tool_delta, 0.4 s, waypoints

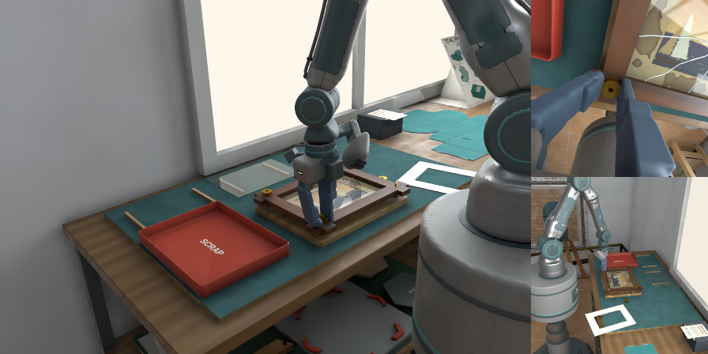R 99 486 881, 5 100 3, 78 -6 62, 23. Base. Camera 557, -2 40 91, 100 6 0

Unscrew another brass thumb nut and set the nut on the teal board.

R504500500500502463515 B499500500
